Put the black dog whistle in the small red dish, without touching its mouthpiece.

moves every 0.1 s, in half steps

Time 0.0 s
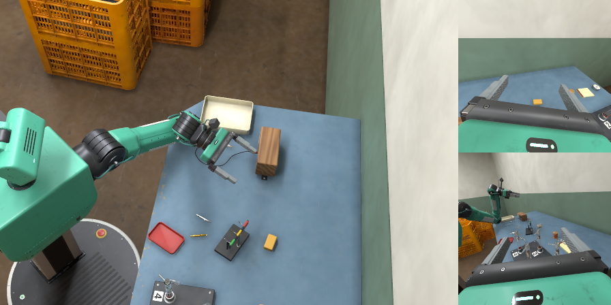C556 R455848321562507578579493438110e354898313 L528835462583529453449508415110e476894541

R497498500 L497498500
R497496500 L497494500
R497488500e503490500 L497488500e500490500
R497480500e501480501 L496478501e500480500
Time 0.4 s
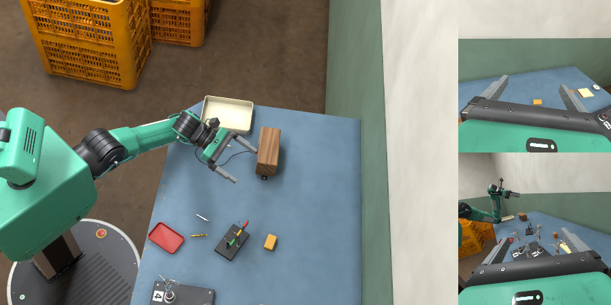C556 R455847321562507578579493438110e355898313 L528834462583529453449508415110e476893541

R496470501e501470501 L496470501e499472501
R496462501e500464500 L496462501e500464500
R497454500e501456499 L497454500e503454500
R497446500e504452499 L497446500e507446501
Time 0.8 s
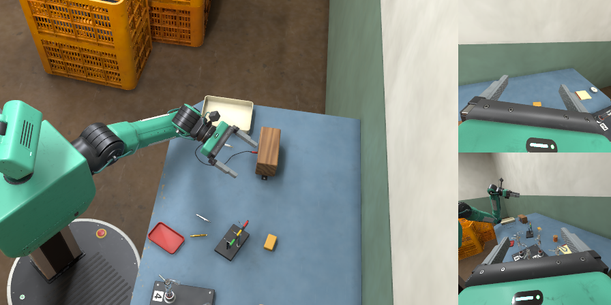C556 R455838321562507578579493438110e354890313 L528825462583529453449508415110e476886541

R497446500e504452499 L497444500e509444503
R497452500e503454500 L497450500e504450501
R497458500e501456501 L497456500e500456500
R497454500e503456500 L497454500e501454501
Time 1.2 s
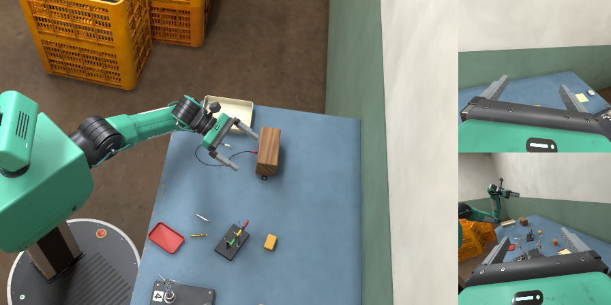C556 R455828321562507578579493438110e355880312 L528815462583529453449508415110e477876541

R497454500e503456500 L496454501e501456501
R497458500e500458500 L496458501e499458501
R496458501e500458500 L497456500e500458500
R494458500e501458501 L497456500e500456500
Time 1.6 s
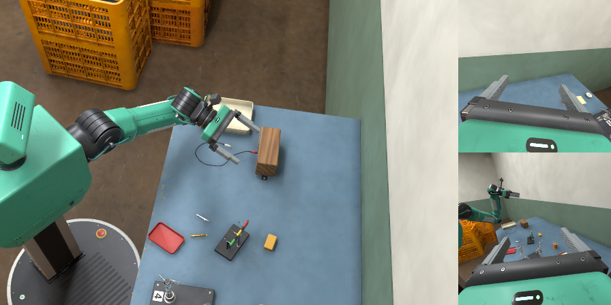C556 R455819321562507578579493438110e355871312 L528806462583529453449508415110e477867541

R496454499e503456500 L497454500e500454500
R497454500e503454500 L494454500e501454501
R497454500e503456500 L494454500e501456501
R497456500e503458500 L497454500e501456501
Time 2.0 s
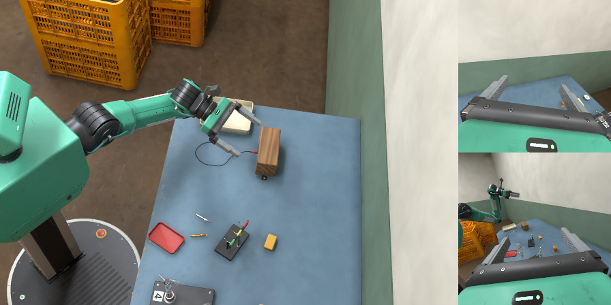C556 R455810321562507578579493438110e355862312 L528797462583529453449508415110e477857541

R497458500e501458501 L497456500e500458500
R496458501e501456501 L497456500e500456500
R496456501e501456501 L496456501e499456501
R496452501e503454500 L496452501e501454501
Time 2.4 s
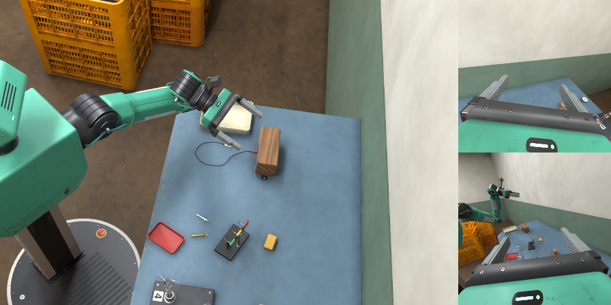C556 R455801321562507578579493438110e355853313 L528788462583529453449508415110e477848541

R497454500e503456500 L496454501e500456500
R497456500e503456500 L497456500e500456500
R497456500e501456499 L496456499e501454501
R497456500e501456499 L496454499e501454501
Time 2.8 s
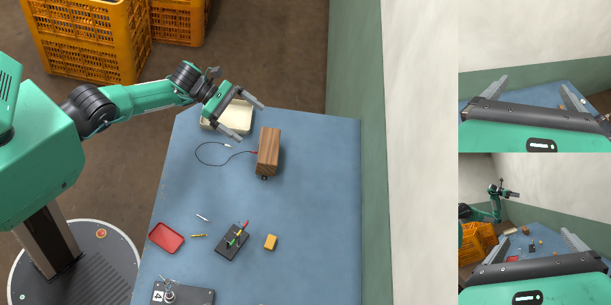C556 R455792321562507578579493438110e355844312 L528779462583529453449508415110e477839541

R494454500e503456500 L496454501e501454501
R494458500e501460501 L496458501e500460500
R497466500e500464503 L497466500e496466499
R497476500e499470504 L497474500e493476499
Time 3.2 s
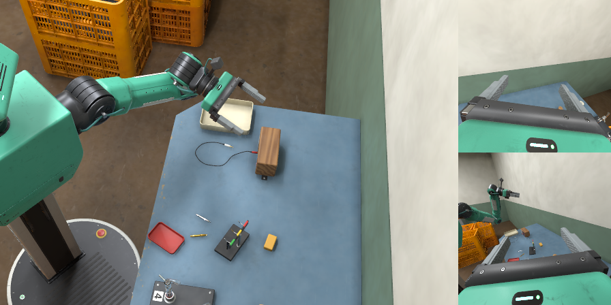C556 R455784321562507578579493438110e355836313 L528771462583529453449508415110e476831541

R497486500e500482503 L497484500e494484500
hold
hold
L494506497501502501500
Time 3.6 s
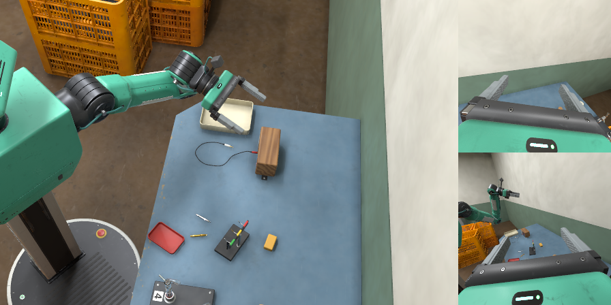C556 R455784321562507578579493438110e354834313 L528770462583530453449508415110e475830541

L493518493504504501500
L493538485507508504500
L491556478509512506500
L490576470513514507500
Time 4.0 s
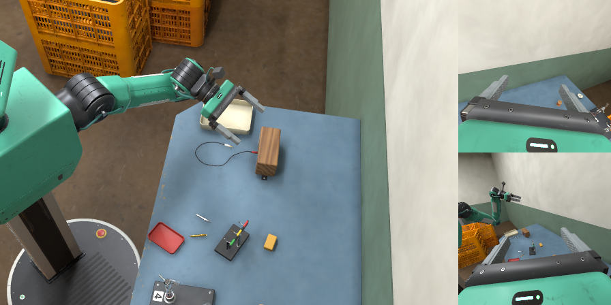C556 R455783321562507578579493438110e354834313 L527780458579535449443511419110e472834541

L490586468516516510500
L488592466516518510500
L487594465516518510500
L487594465516518510500e471510513
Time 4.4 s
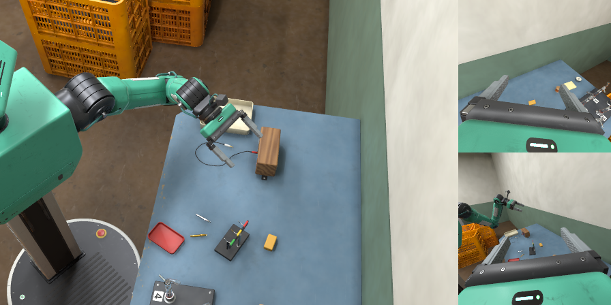C556 R455783321562507578579493438110e354834313 L525800451569546445432516428110e464840542

L488592466516518510494
L487592468514516511500
L484592471513514510489
L480594478507510507500
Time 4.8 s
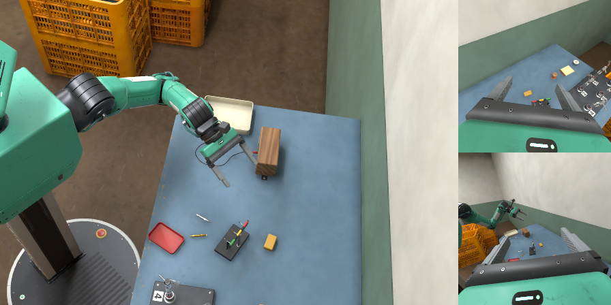C556 R455783321562507578579493438110e354834313 L523821444560556443424517438093e458842544

L477594483501506504490
L470592488497502503500
L467592494494500503489
L466592495492498503500
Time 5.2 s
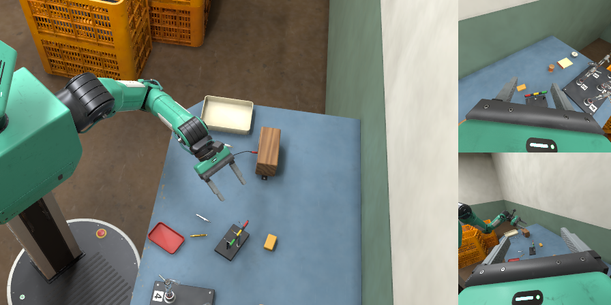C556 R455783321562507578579493438110e354834313 L518841442557557441423514438072e443851544

L466594495492496503489e407534493
L466594495493496502500e408528492
L467594496493496502489e411524489
L467594496493496502500e413522486
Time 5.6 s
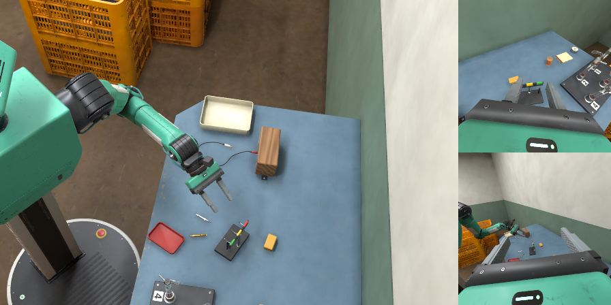C556 R455783321562507578579493438110e354833313 L511862440558554439424509435050e423858542

L467594496492496503489e421516484
L470592496492496503500e429514481
L476588493493496502489e434518470
L488580486493496502500e447528454
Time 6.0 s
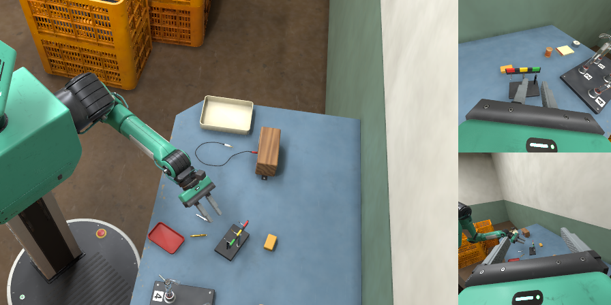C556 R455783321562507578579493438110e354833313 L505882439560552438426505433028e407861538

L500570480493496502500e459534441
L512552479493496502500e484530448
L518538478493496502500
L515524484
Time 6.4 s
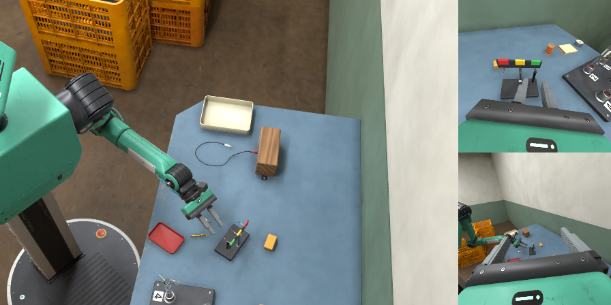C556 R455783321562507578579493438110e354833313 L508893434561549437428501431028e402867528

L510514490
L504504496
hold
L499498501
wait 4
L497496503
